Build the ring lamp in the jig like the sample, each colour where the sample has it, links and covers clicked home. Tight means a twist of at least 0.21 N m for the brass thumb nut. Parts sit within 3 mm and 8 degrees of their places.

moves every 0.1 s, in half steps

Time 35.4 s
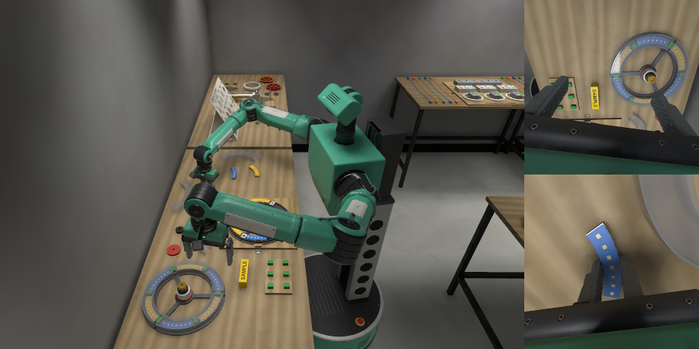C535 R431773601499600501406499534023e488695672 L463694418500600500402500522110e553662407

hold
R502482501
R502454501
R514430489500502500500e504468502
R535422465500506500500e499464493
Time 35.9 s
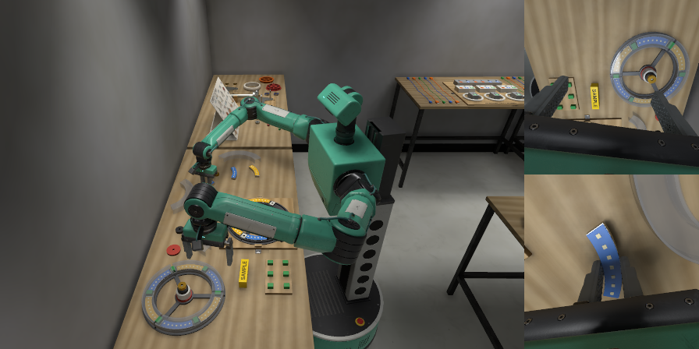C535 R432765601499600500406499535023e489691673 L463694418500600500402500522110e553662407

R557438442500508500500e491468481
R572468427500510500500e486482474
R580490420498512499500e482488468
R583498419498512499500
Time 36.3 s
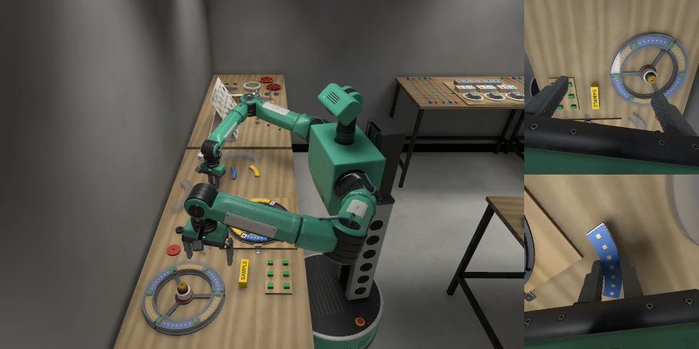C535 R445757586499600500409499541023e487686669 L463694418500600500402500522110e553662407

R583498419499512497500
R583498417499512497500
R583500419500512500500
R578506423500508500500
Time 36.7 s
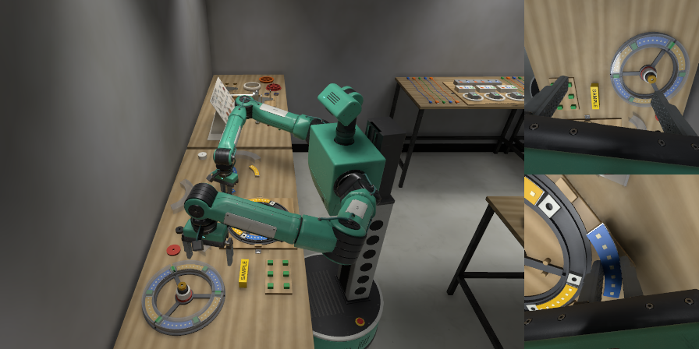C535 R462757569499600500413499549023e481685658 L463694418500600500402500522110e553662407

R563516438498506499500e476502441
R539528463
R517526486
R507514499500500500500
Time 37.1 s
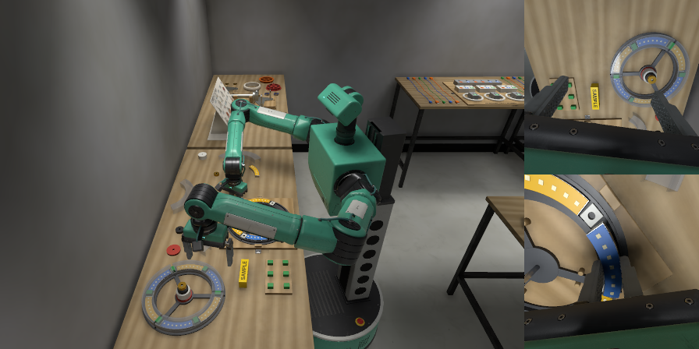C535 R470762559500600500414500551023e477686650 L463695418500600500402500522110e553662407

R504502502
hold
hold
hold
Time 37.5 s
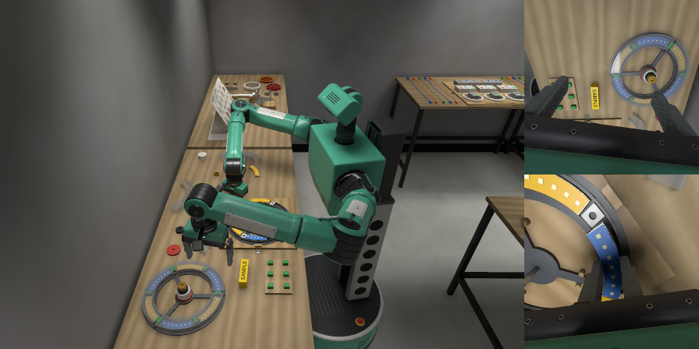C535 R471763559500600500414500551023e477686650 L463694418500600500402500522110e553662407

hold
R500498504
R500498504
R500498504
hold
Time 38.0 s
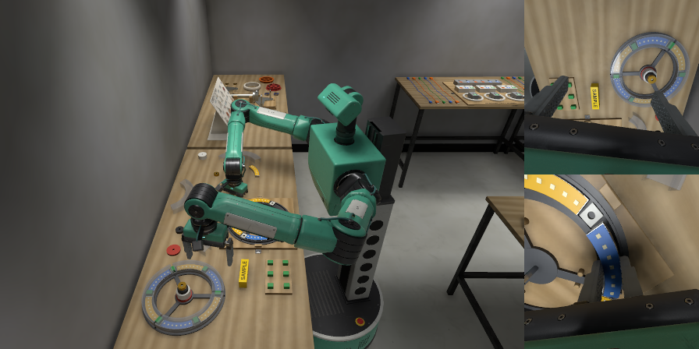C535 R470763560500600500414500551023e477686650 L463694418500600500402500522110e553662407

hold
R501512503
R500524504
R500526504
R501518503
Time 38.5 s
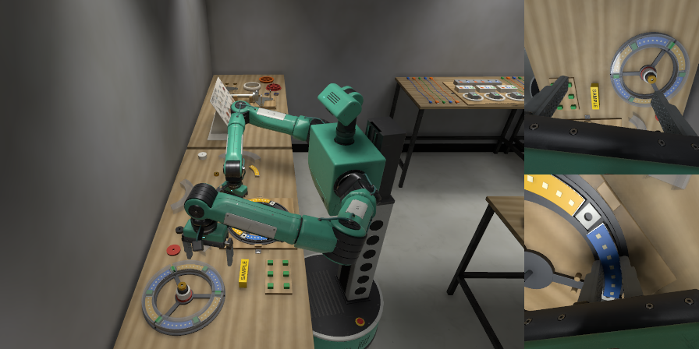C535 R470767560500600500414500551023e477688650 L463694418500600500402500522110e553662407

R502514501
R502512501
hold
hold
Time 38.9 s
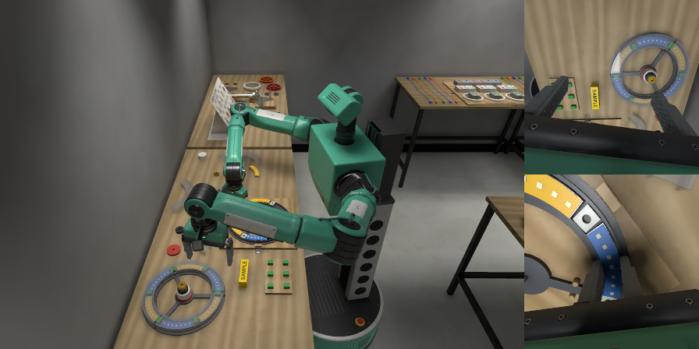C535 R470769560499600500414499551023e477690649 L463694418500600500402500522110e553662407

hold
hold
R501502503500500500516
hold
hold
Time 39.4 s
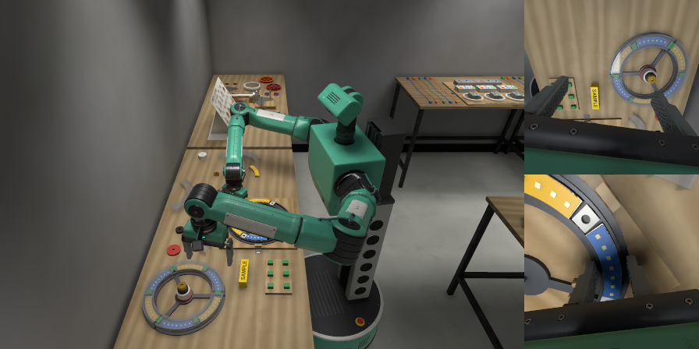C535 R470770560499600500414499551039e477690649 L463694418500600500402500522110e553662407

hold
R502484505
R502460510
R499448532500496500500
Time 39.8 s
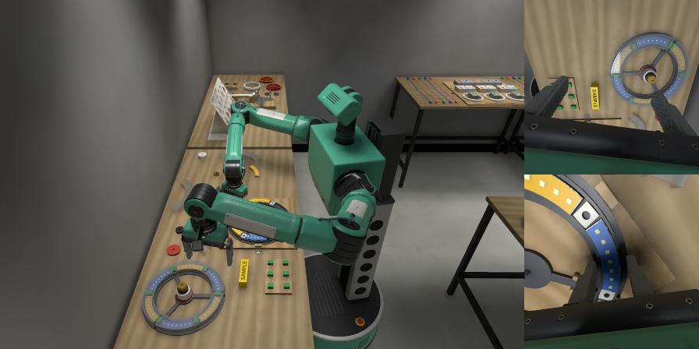C535 R470765561499600500414499551039e477688651 L463694418500600500402500522110e553662407

R495454566500490500500
R492472595500484500500e542484587
R493486609500478500500
R493496609500472500500
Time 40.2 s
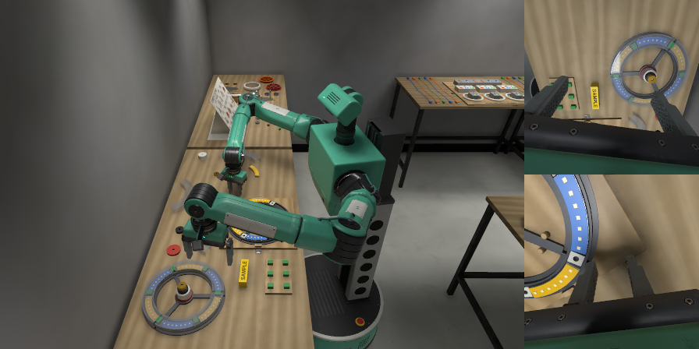C535 R469760580499600500408499539039e486685667 L463694418500600500402500522110e553662407

R491498608500470500500
R491500608500470500500
R491500608501470498500
R493500609501470498500e571508576
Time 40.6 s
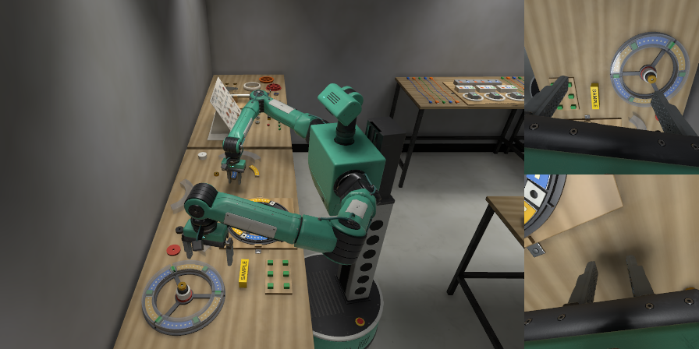C535 R467760602500600500402500518039e500688685 L463694418500600500402500522110e553662407

R491498608500470500500
R492498606500470500500
R491498608502470501500
R492500606502474501500
